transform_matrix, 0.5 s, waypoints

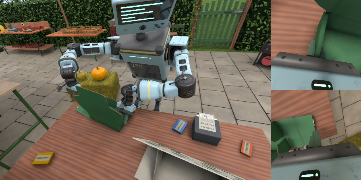R 509 -367 78, 8 0 -100, -6 -100 0, 0. L 543 31 24, 44 -5 -90, -9 -100 2, 9. Base. Camera 941 347 657, -70 -37 -62, -41 91 -9
right matrix: 0.995 -0.064 0.083 0.509 -0.064 -0.998 -0.002 -0.367 0.083 -0.004 -0.997 0.078; gripper: 0.000
left matrix: 0.893 -0.087 0.442 0.543 -0.071 -0.996 -0.053 0.031 0.445 0.016 -0.895 0.024; gripper: 0.009
base: 0.000 0.000 0.000

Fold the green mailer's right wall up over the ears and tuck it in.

right matrix: 0.998 -0.064 -0.011 0.511 -0.064 -0.998 0.005 -0.389 -0.012 -0.004 -1.000 0.065
left matrix: 0.888 -0.085 0.452 0.543 -0.068 -0.996 -0.055 0.032 0.455 0.018 -0.890 0.020; gripper: 0.002
